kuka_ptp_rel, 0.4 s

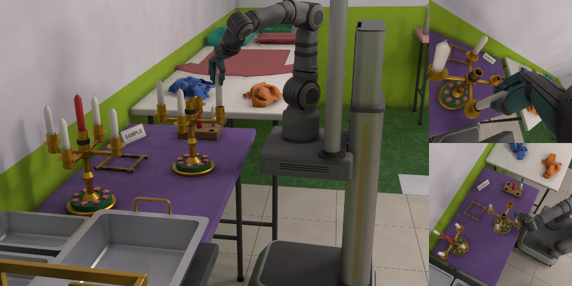R joints -47 -10 11 104 -35 91 99, 302 199 1034, 0 0 -100, 76 -65 0, 13, tips 12 26 104, 20 51 105, 5 53 105. Torso joints 426. Camera -139 1783 1460, 26 -90 -36, -96 -27 -4

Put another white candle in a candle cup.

PTP_REL {A1 0.09, A2 0.07, A3 0.19, A4 1.66, A5 0.10, A6 -1.07, A7 1.53}
GRIP(0.2)
